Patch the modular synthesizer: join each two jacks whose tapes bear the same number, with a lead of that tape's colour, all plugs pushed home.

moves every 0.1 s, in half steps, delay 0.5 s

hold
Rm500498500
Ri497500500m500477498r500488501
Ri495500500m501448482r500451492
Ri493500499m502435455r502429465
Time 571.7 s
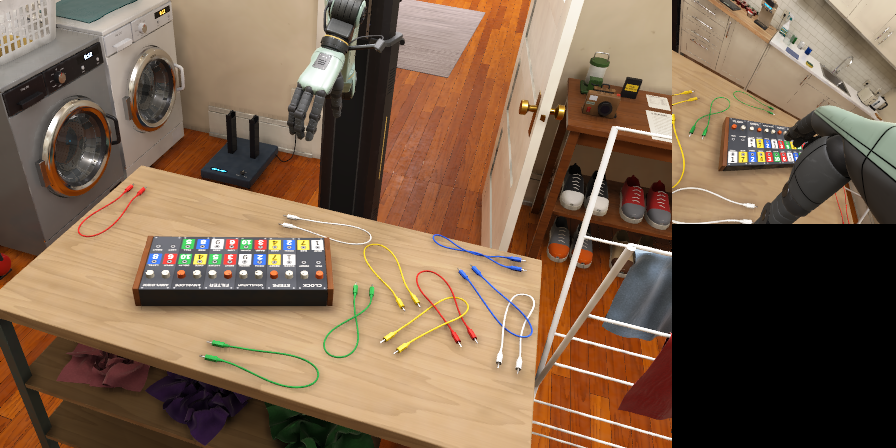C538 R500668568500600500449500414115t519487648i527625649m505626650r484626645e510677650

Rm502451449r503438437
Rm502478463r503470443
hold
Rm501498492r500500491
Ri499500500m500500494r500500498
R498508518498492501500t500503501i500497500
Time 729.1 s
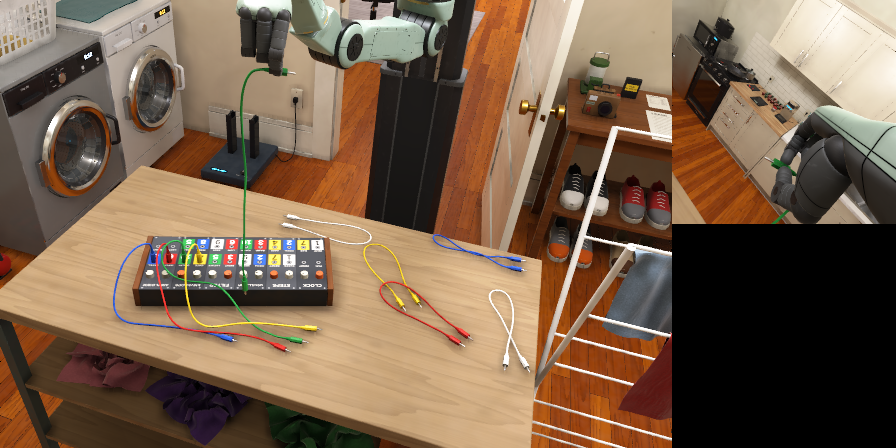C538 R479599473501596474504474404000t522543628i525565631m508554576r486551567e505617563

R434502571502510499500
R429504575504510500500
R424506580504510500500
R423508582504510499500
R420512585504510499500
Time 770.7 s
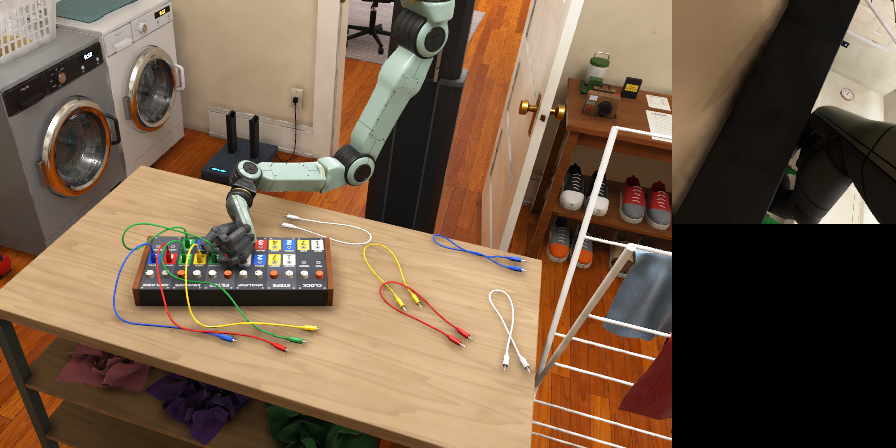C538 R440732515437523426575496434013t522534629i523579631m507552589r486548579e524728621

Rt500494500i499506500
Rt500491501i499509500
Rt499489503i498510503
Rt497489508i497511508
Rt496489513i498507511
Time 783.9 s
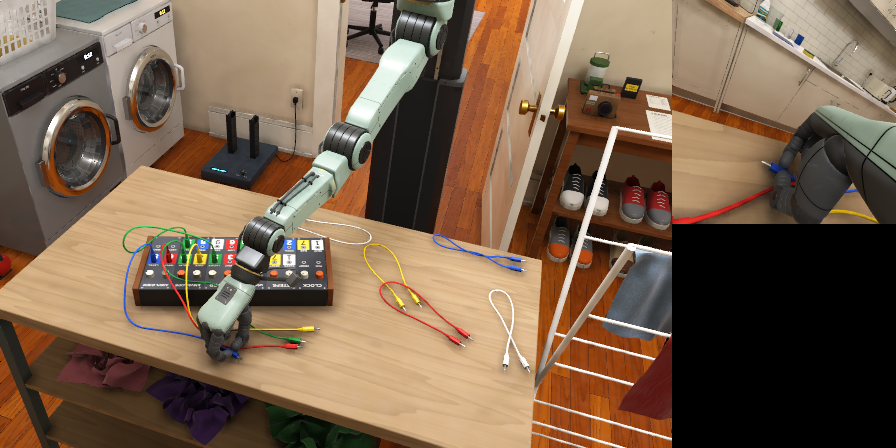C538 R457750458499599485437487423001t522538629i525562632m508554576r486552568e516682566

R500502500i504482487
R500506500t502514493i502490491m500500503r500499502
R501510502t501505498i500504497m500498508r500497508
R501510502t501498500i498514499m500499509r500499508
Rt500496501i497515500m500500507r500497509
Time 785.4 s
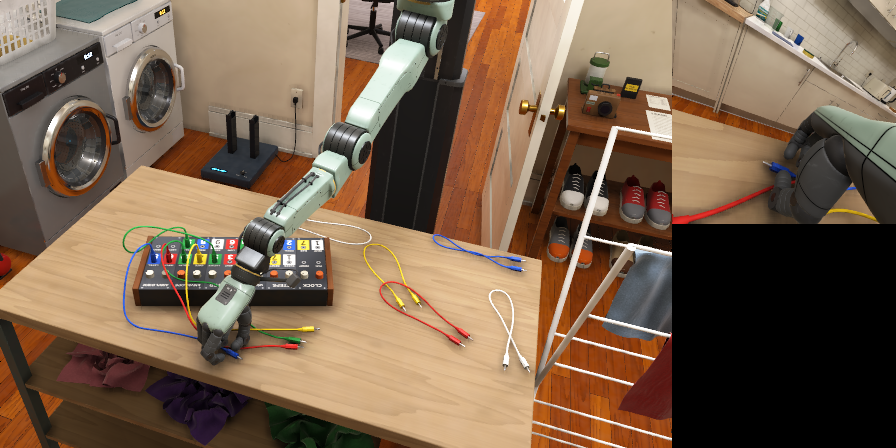C538 R456750458499599484437487423010t522537627i523578630m508553589r486549580e516682566

Rt501495503
hold
Rt500497503i500498500
R503514501t500502502i501495500
Rt500502501
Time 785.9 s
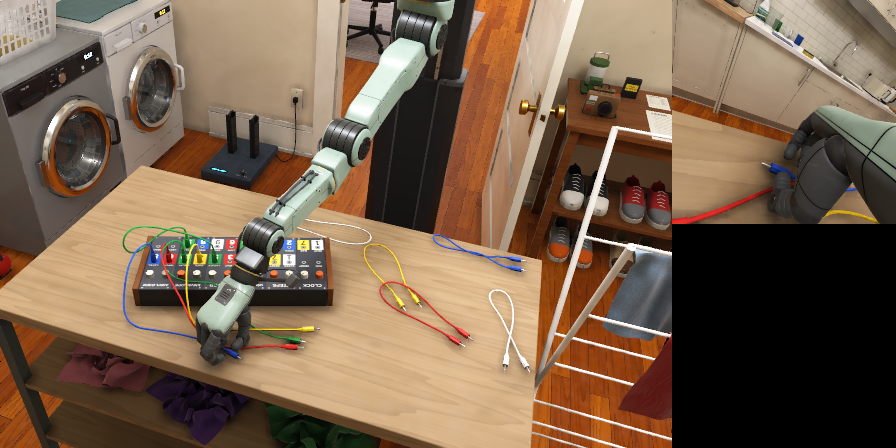C538 R456750458499599484437487423011t522535628i523578631m508553589r486549580e515679565

R503512501t500503501i501495500
R500510500i500495500
Rt500502501i500495500
Rt500497501i500495500
Ri501495500
R500508500i501495500
Ri501495500
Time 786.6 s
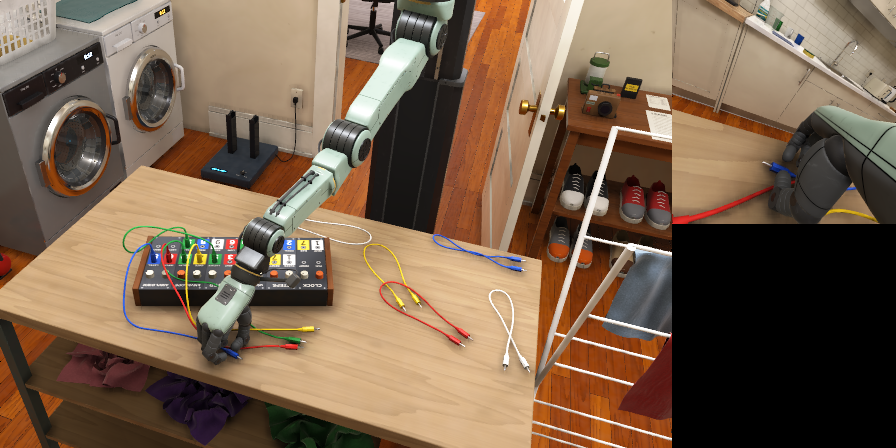C538 R457750458499599485437487423006t522537628i524573631m508553589r486549580e515680565

Ri500495499
Ri500495499
Rt501501500i501497498
Rt501508498i502492495m500500497r500500497
R501510502t502515495i503486491m500500496r500500496
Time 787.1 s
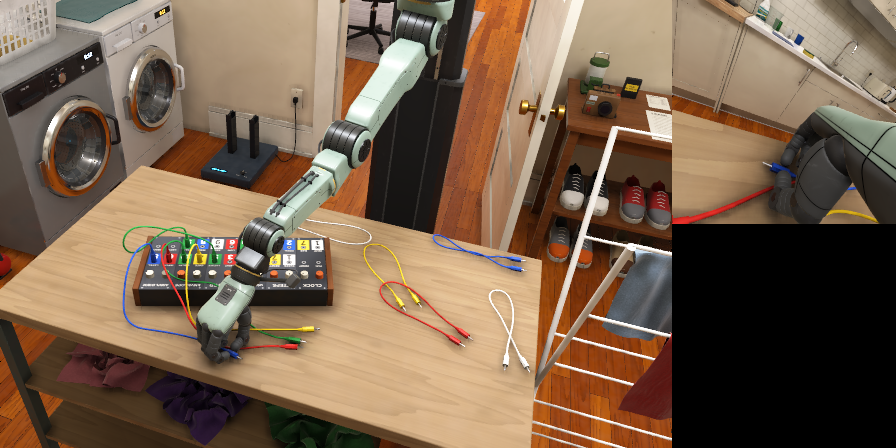C538 R456750458499599485437487423003t522537627i525566631m508553589r486549580e515681565

Rt502516493i503484489
Rt502517493i503483489m500500496r500500497
Ri503482488m500500496r500500497
R500508500r500500497
Rt503518492i504482487m500500496r500501497
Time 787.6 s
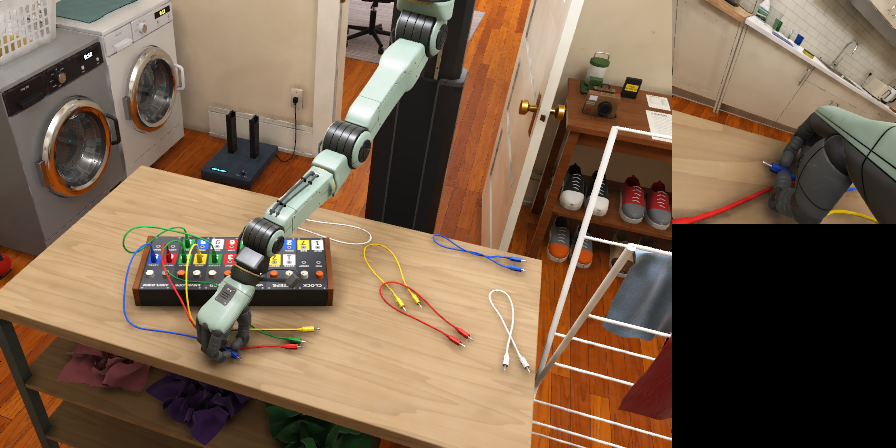C538 R456750458499599485437487423001t522537627i526562631m508553589r486549579e515681565

Rm500500496r500501497
hold
Ri504482487m500500497r500501497
R499502498
R500500500m500501498r500501497
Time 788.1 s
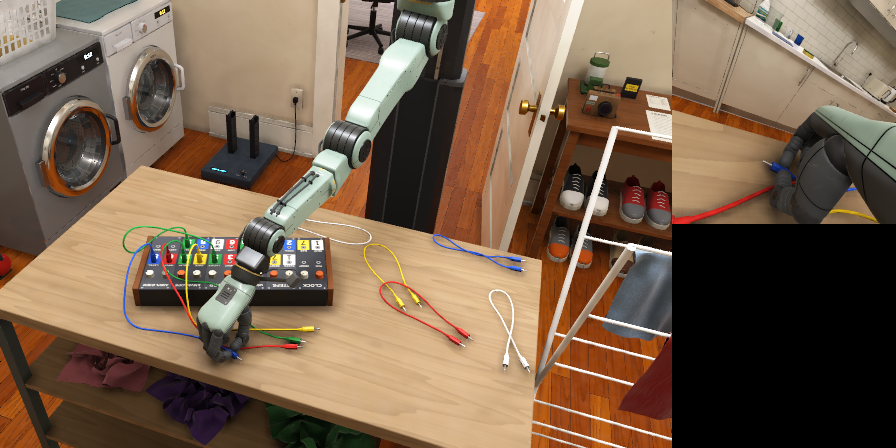C538 R456750458499599484437487423000t522538628i526562632m508553582r487549574e515681565

R500498500
R500488500
R501482502
R501486502
hold
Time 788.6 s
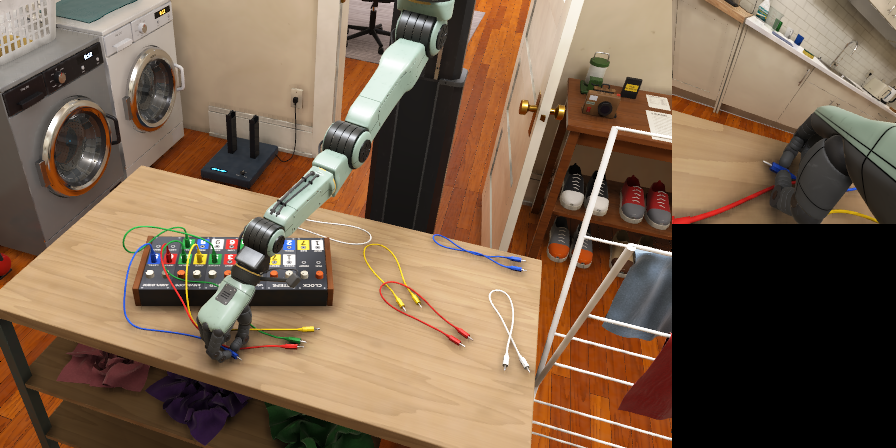C538 R456750458499599485437487423000t521538629i525562632m508553577r486550569e516681565

hold
hold
hold
hold
R500508500
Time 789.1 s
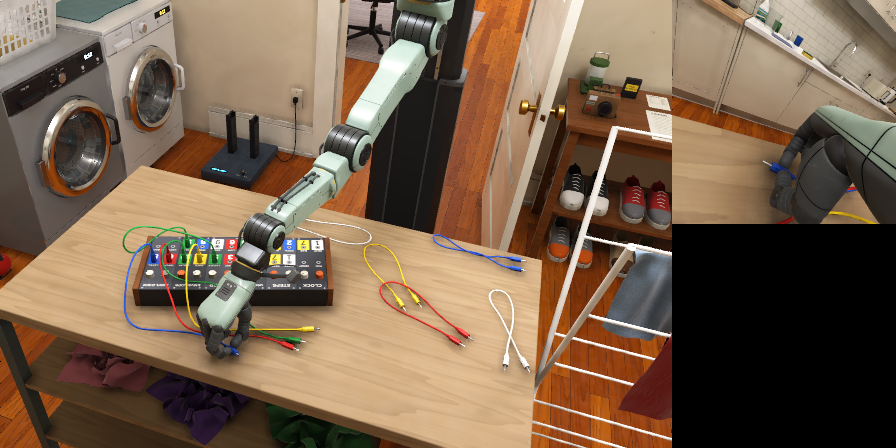C538 R457747458499599484437487423001t521538629i525562632m508554576r486551567e516684566

R500516500
R500512500
hold
hold
hold
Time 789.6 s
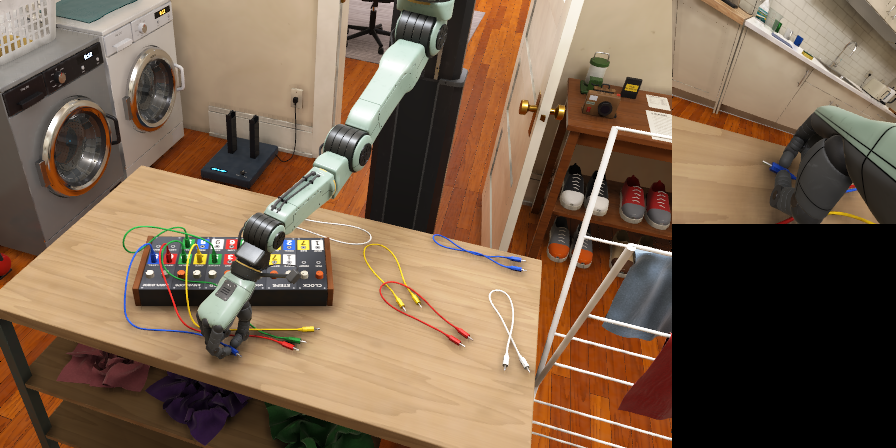C538 R457747458499599484437487423001t521538629i525562632m508554576r486551567e516684566

hold
R499502498t501510496i502490494
R499504498t500501500i500499500
Rt500499500i500501500
R500504500i500501500
R500508500t500498500i500501500
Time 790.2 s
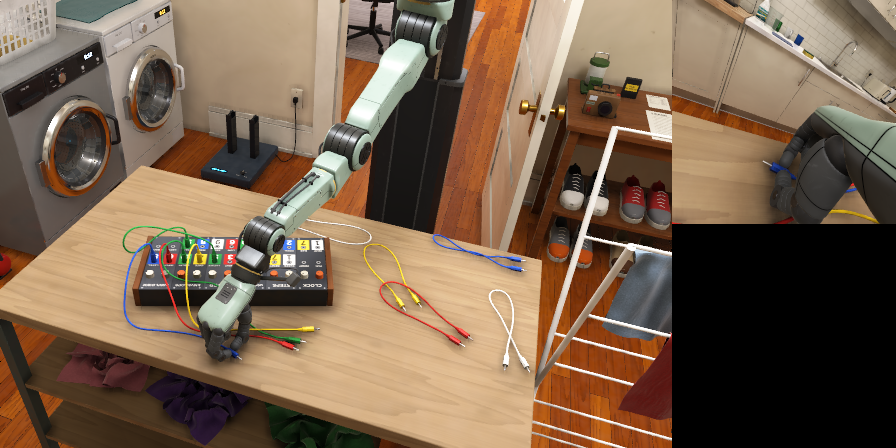C538 R457749458499599484437487423001t521538629i525562632m508554576r486551567e516683566

R500510500t500498500i499502500
Rt500494500i499506500m500500501r500500501
Rt501491502i499513499m500499506r500498506
R500504500t501489501i498514498m500498509r500497508
Ri499508499m500498509r500498508
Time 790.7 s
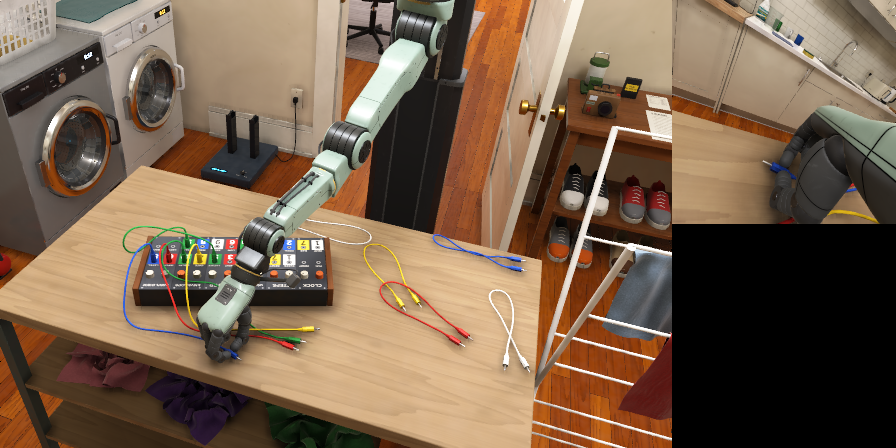C538 R456750458499599484437487423002t521538629i525563632m508554576r486551567e516681565

Rt501493501m500500507r500500506
Rt501496501r500500504
Rm500501503r500500503
Rt501498501
Rt501499501
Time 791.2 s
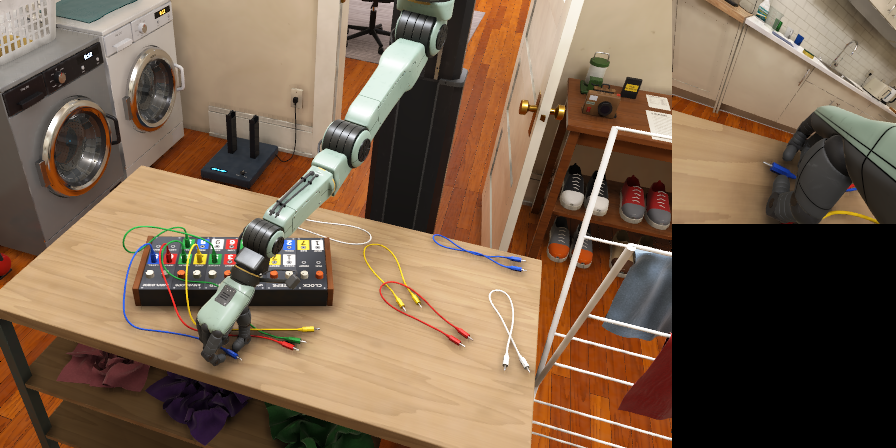C538 R456750458499599484437487423014t522531628i524575631m508553581r487549572e515680565

hold
Rt500500501
hold
Rt500500501
hold
Rt500500501
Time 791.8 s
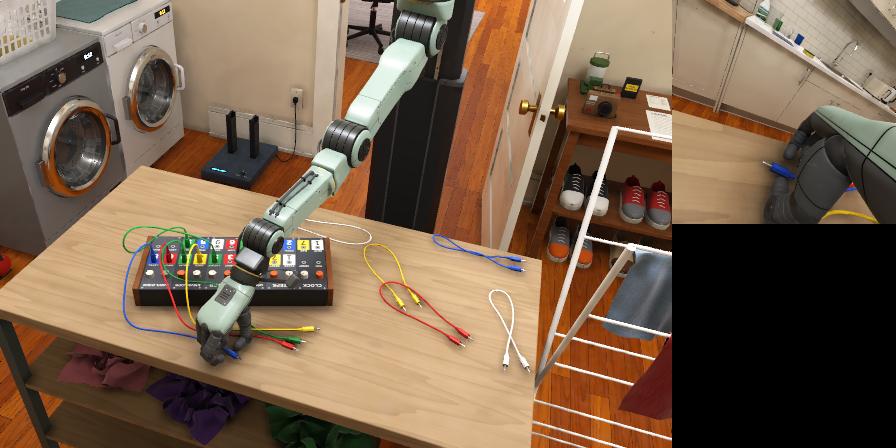C538 R456750458499599485437487423018t523528628i523578631m508553589r487548580e515680565

Rt500501501
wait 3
Rt500502501i500497500
Rt500505500i501494499
Rt500505500i501494500
Rt500505500i501495500
Rt500504500i501495500
Ri500495500
Rt500503500i500495500
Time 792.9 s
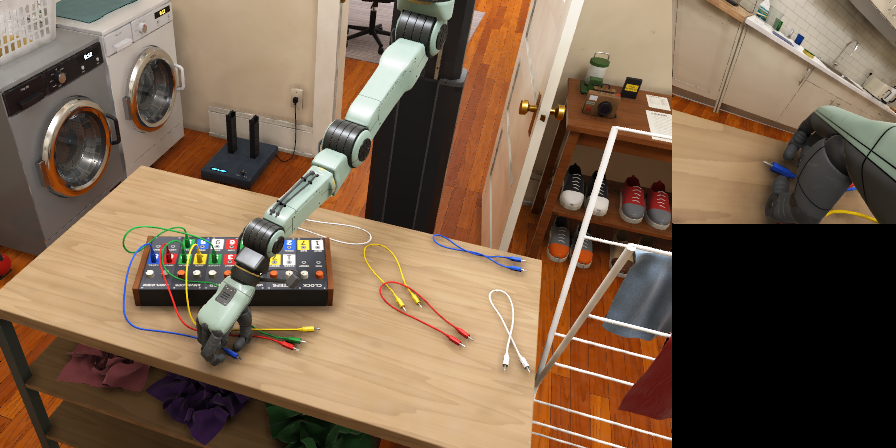C538 R456750458499599485437487423015t522531629i523576631m508553589r487548580e515680565

Rt500504501i500495500
Ri501495500
Rt500501500i500499499
R500506500t501506497i502494496m500500498r500500498
Rt501512494i502488492m500499496r500500496
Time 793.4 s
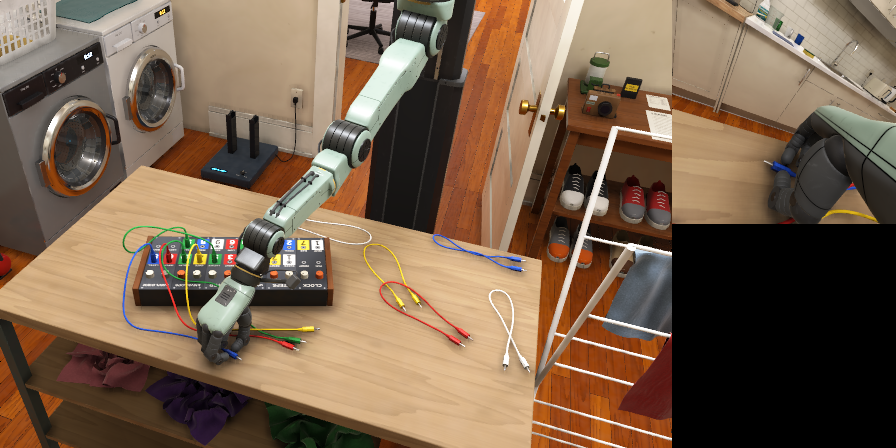C538 R456750458499599485437487423004t522537628i525568631m508553589r487548580e515680565

R500506500t502516492i503485490
R500506500t502515493i502486491m500500496r500500496
Rt502516493i502484491m500500496r500500497
Rm500500496r500500497
R500506500m500500496r500501497
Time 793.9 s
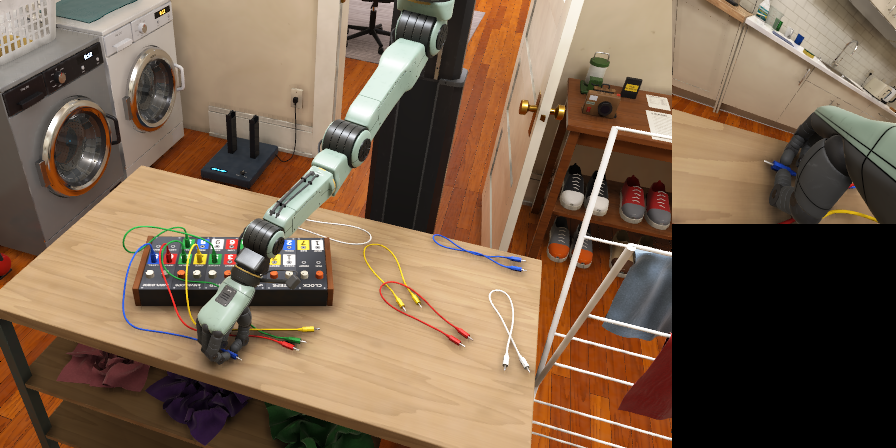C538 R456751458499599485437487423000t522540628i526565630m508553588r487548579e515680565

Rm500500496r500501497
hold
Rm500500497r500501497
hold
Rm500501498r500501498
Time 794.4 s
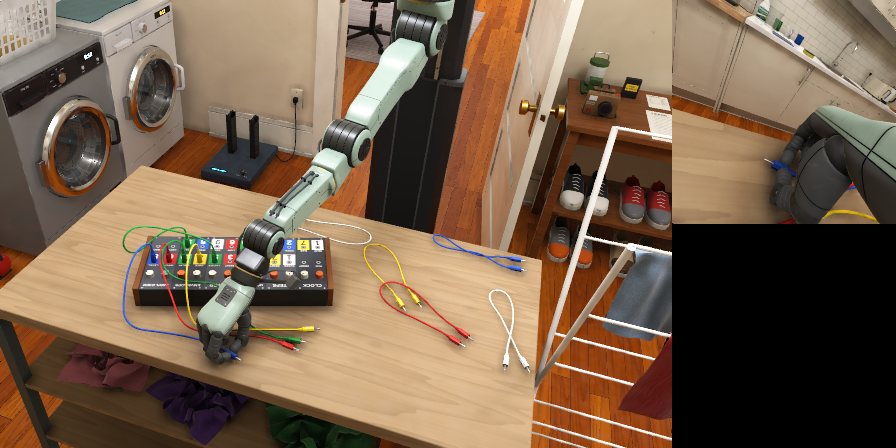C538 R456751458499599484437487423000t523540628i525564631m508552582r487548573e515679565

hold
R500494500t503521490i504481487m500502499r500502499
R500474500t503524487i505478484
R498448501500498500500t503524486i505477483
R492420507505488502500t504526486i506476482
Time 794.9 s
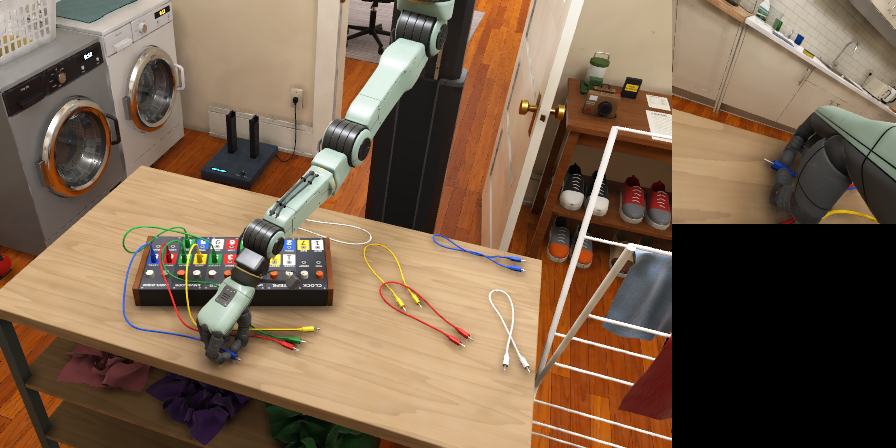C538 R456751458499599484437487423000t523540628i525563631m508552577r486550569e515679565

R485406517513478506500
R479416530516464509500
R479432539516454509500
R479444545516450509500
R485450549514448509500
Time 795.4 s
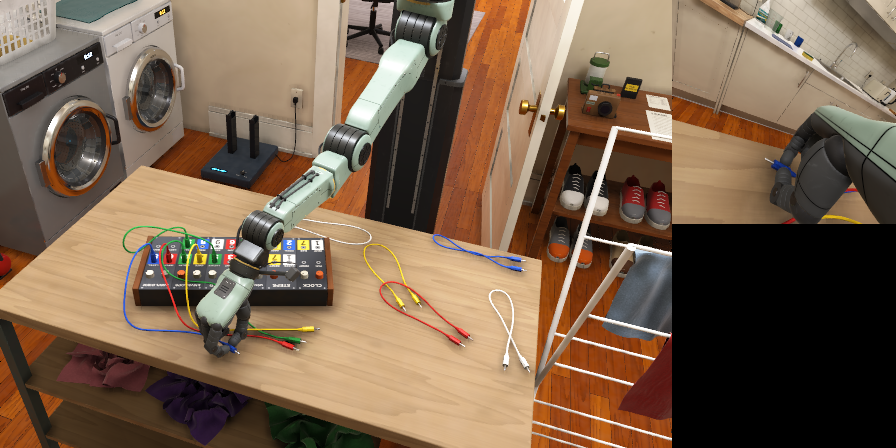C538 R456743458499599485439488422000t523541628i525564631m508554576r486552568e516683566

R486458553513448510500
R485466555510448509500
R484470558507448508500
R481474561506446509500
R481480566503446507500
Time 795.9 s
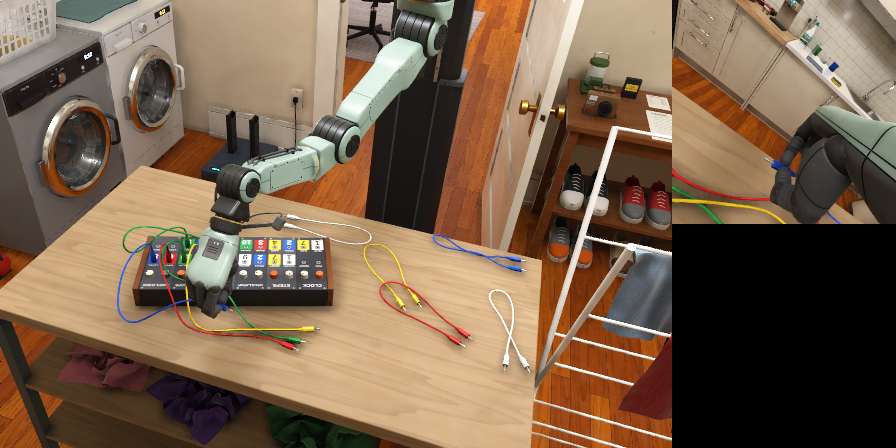C538 R450723468493600498473496404000t523542629i525564632m508554576r486552568e509679569

R480484570501448508500
R476488576498448507500
R470492583495448509500
R462498595492450507500
R458508605493456505500
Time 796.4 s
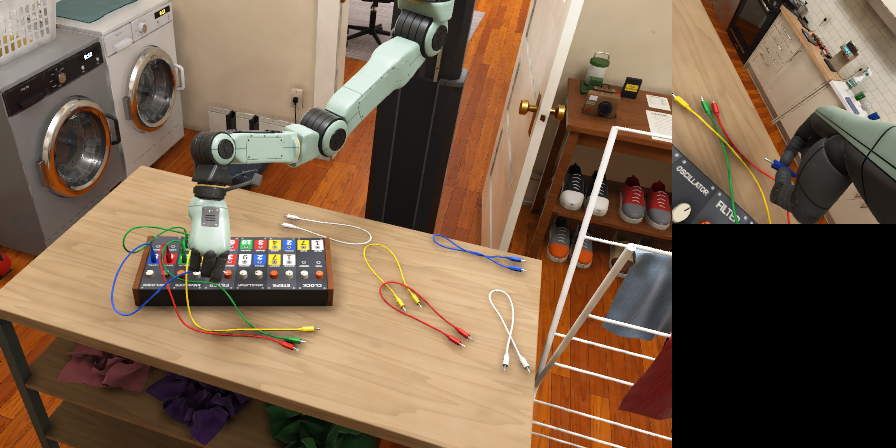C538 R446715484483599498522502403000t523542629i525564632m508554576r486552568e501678574

R453516605494468500500
R455524593494478500500
R470526566487488510500
R488528539479496519500
R500534526472500526500
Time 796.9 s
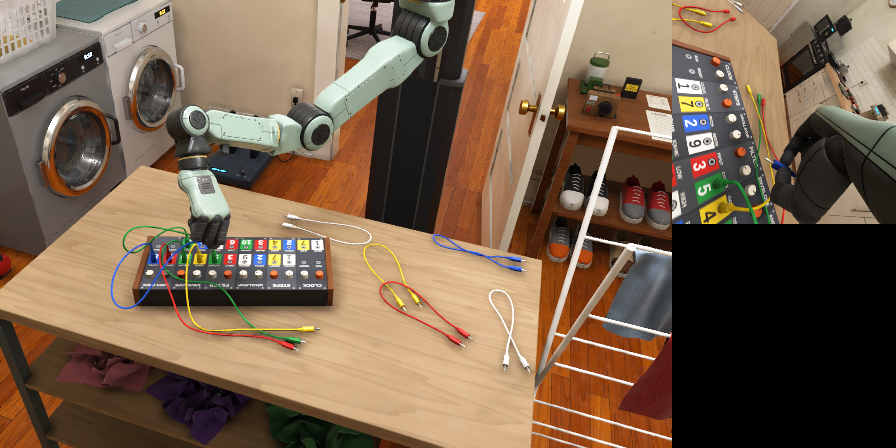C538 R439712503478596485562502421000t523542629i525564632m508554576r486552568e492680585

R505536517465500531500
R504534516467500530500
R503530512470500527500
R501526508475500523500
R501520504481500516500
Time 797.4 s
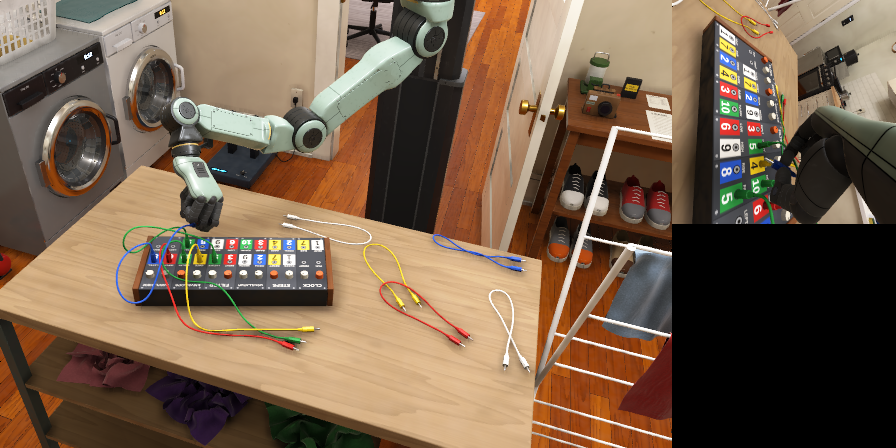C538 R429718524474592470575500434000t523542629i525564632m508554576r486552568e488691600

R501510502488500509500
hold
hold
hold
hold
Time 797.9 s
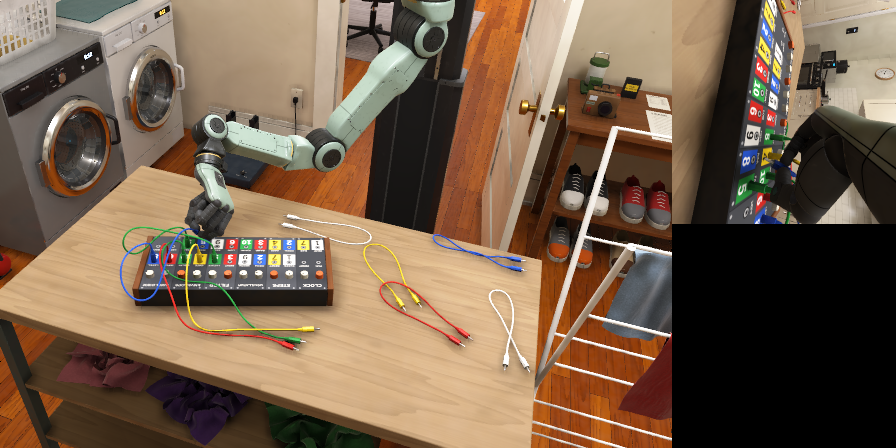C538 R429726527451567445575500434000t523542629i525564632m508554576r486552568e502713613

hold
R503502501487500511500
R505506502474500521500
R506508504468502523500
R503506503466502524500
R504508505467500526500
R504510505471500524500
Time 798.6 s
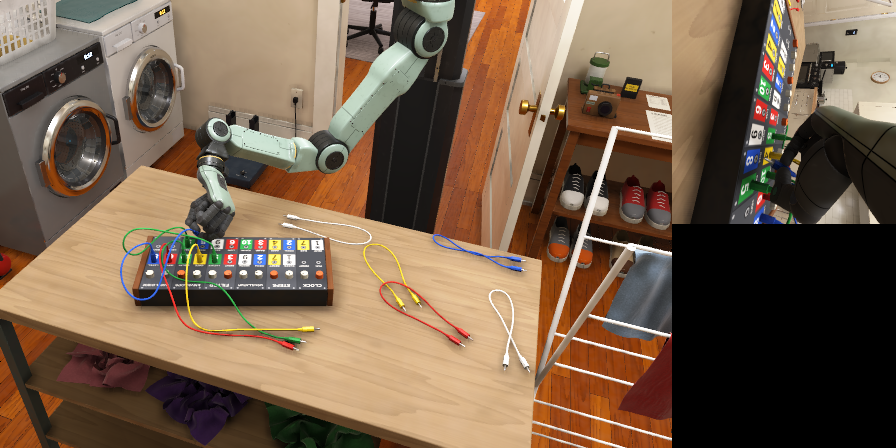C538 R429727527450564442575500434000t523542629i525564632m508554576r486552568e504715615

R503510503482500514500
R503508501493500505500
R500508500
R500510500
R500510500
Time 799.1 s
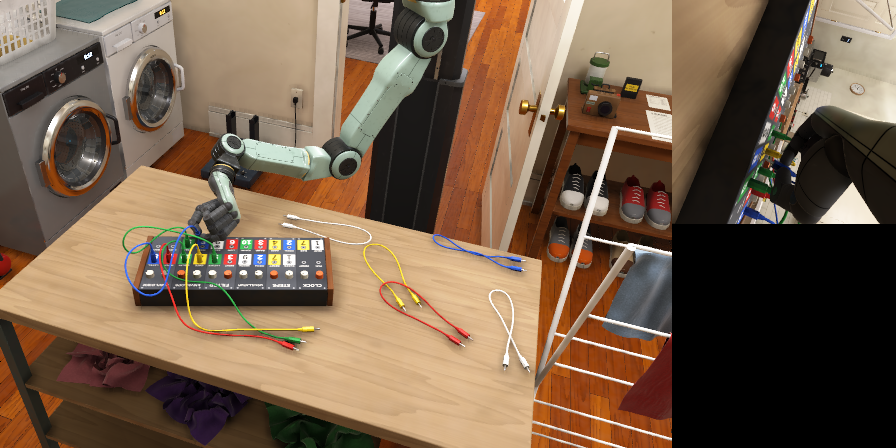C538 R430727527438534429575497434000t523542629i525564632m508554576r486552568e516725622

R500508500
R500506500
Rt503525485i506475480
hold
hold
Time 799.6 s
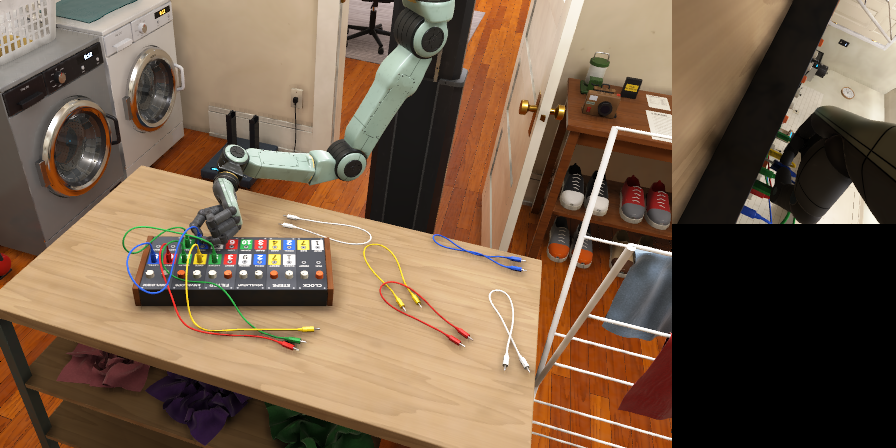C538 R430729527437524427575497434000t523542629i525564632m508554576r486552568e519727624

R504506505
R506508509
R505514507
R501516504
R501520504
R501524504
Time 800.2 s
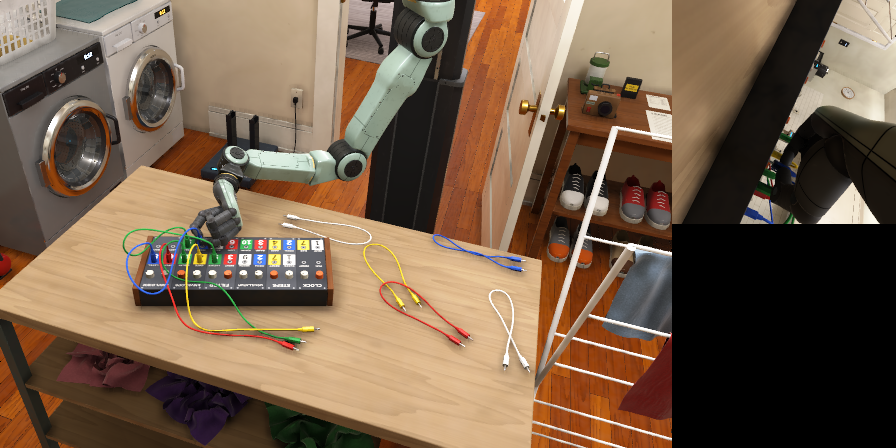C538 R430730527437524427575497434000t522542629i525564632m508554576r486552568e519727624

R501526502
R500522500
R500522500
R500522500
hold
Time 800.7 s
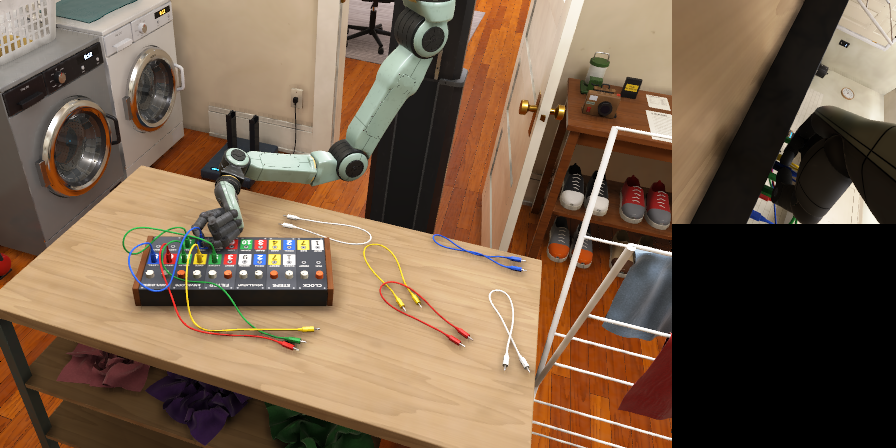C538 R431732528436524427575497434000t521542629i525564632m508554576r486552568e520727625

hold
R500510500502500499500t503513493i503486491
R500502500500500500500t501500500i500499500
R500500500t500499500i500501500
hold
Rt499499500
Ri500501500
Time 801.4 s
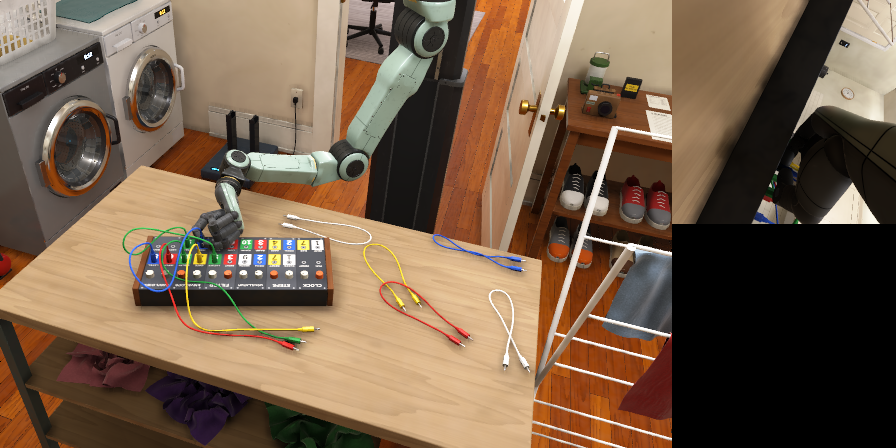C538 R431733528436523426575497434000t520542629i525564632m508554576r486552568e520727625

Rt500495499i499505499m500500501r500500501
Rt501491501i498512498m500499506r500498505
Rt502489500i498514498m500498509r500499506
Rt502494500i499509499m500498509r500499506
Rt501499499i500502500m500500507r500499506
Rt501499500i500502500m499500505r500498505
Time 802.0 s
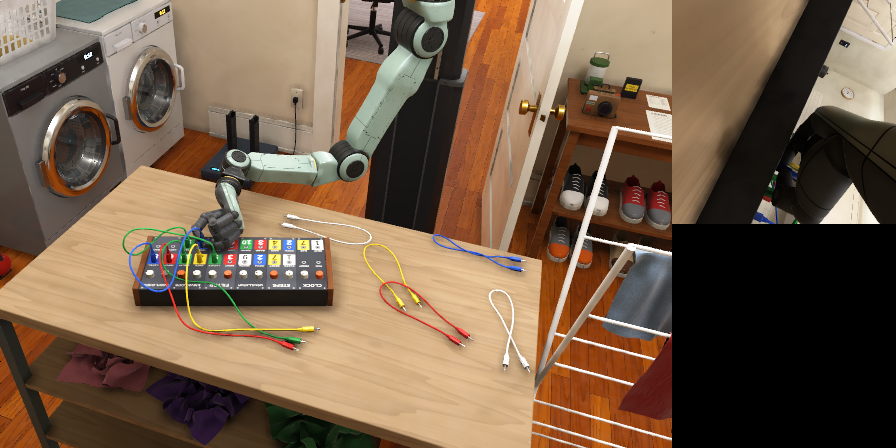C538 R431732528436523427575497434001t520540629i525566632m508554576r486552568e520728625

Rt500495500i499506500r500498505
Rt499491502i498509500
Rt497489507i498511504
Rt497489513i498508508
Rt498489516i498507512
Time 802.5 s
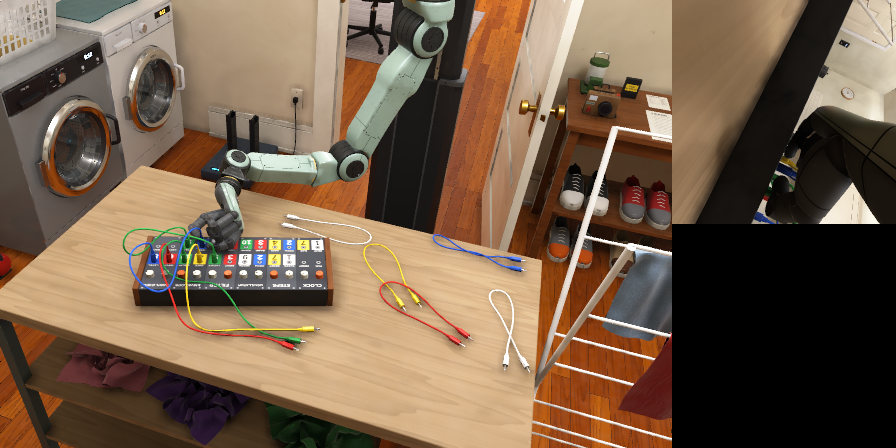C538 R431733528436523427575497434016t522531628i523580630m508552587r487550576e520728625

Rt499494510
Rt500499503i499505507
hold
Rt500501499
hold
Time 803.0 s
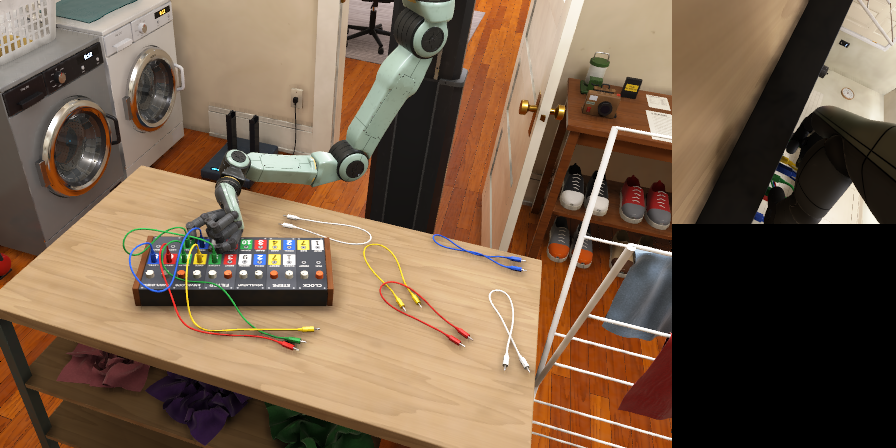C538 R431733528436523426575497434034t520519635i521592634m507552589r487548580e520728625

R503498501
R507488508
R515478516
R528466521
R540454519502500499500
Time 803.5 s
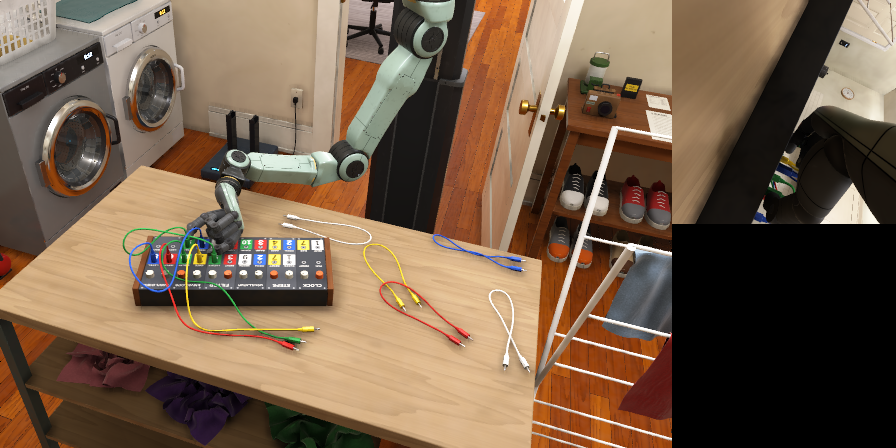C538 R431733528436523426575497434042t519514644i519599645m507552589r487548580e520728625

R554448511505498496500
R566448498506498493500
R581460483510498487500
R593470470513500480500
R603478461517506472500
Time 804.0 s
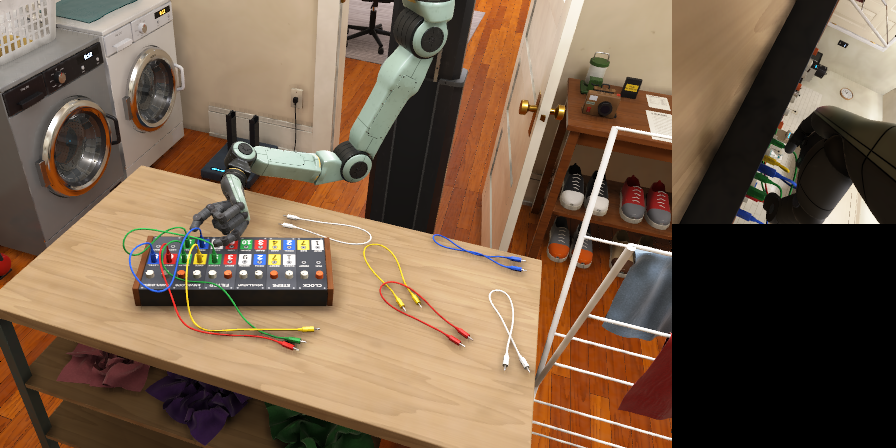C538 R435727532436524427575497434042t519514644i519599645m507552589r487548580e523729627

R607482460519510467500
R601486462518512465500
R592488466516516464500
R567492474512516471500
R541496484508510482500
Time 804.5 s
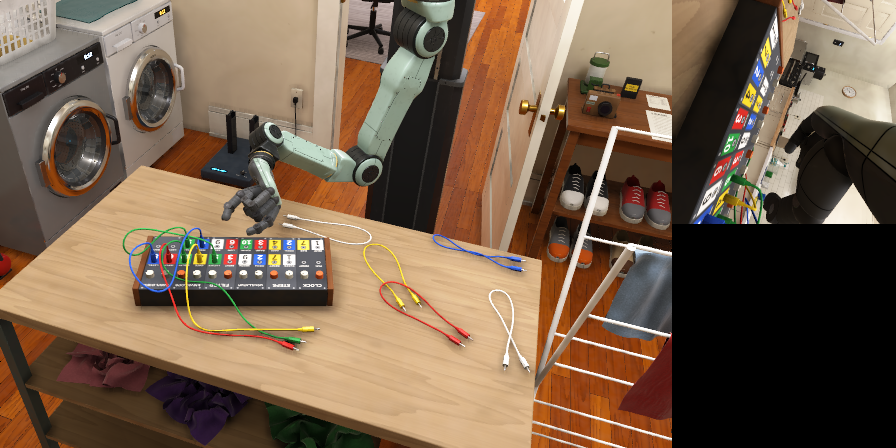C538 R457716528440539430574494433042t519514644i519599645m507552589r487548580e531732627

R519498493503504490500
R506498498
hold
hold
R513500495502504493500t500502495i500497495
